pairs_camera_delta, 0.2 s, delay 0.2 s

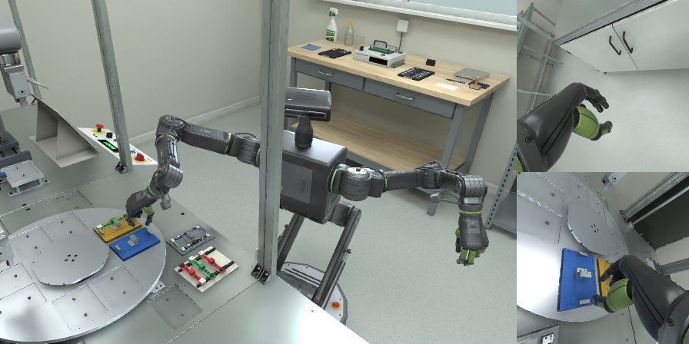R -400 173 1395, -12 75 66, -97 5 -24, 17, tips 15 24 125, 15 70 126, 7 43 74, -10 40 66, -21 39 60. L 628 258 1282, 10 73 68, 6 -69 72, 25, tips 15 -27 124, 24 -67 125, 7 -67 126, -10 -40 66, -21 -39 59. Base. Camera 939, 2 -86 -52

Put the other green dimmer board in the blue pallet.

R: position x=+64 y=+22 z=-31 rotation rx=-3.0 ry=+15.1 rz=+8.2 grip=-1 thumb thumb_x=+0 thumb_y=+0 thumb_z=+0 index index_x=+0 index_y=+0 index_z=+0 middle middle_x=+0 middle_y=+0 middle_z=+0 ring ring_x=+0 ring_y=+0 ring_z=+0 little little_x=+0 little_y=+0 little_z=+0 | L: position x=+0 y=+0 z=+0 grip=+1 thumb thumb_x=+0 thumb_y=+0 thumb_z=+0 index index_x=+0 index_y=-1 index_z=-1 ring ring_x=+0 ring_y=+0 ring_z=+0 little little_x=+0 little_y=+0 little_z=+0 | base forward=+0 left=+0 turn_left=+0.0
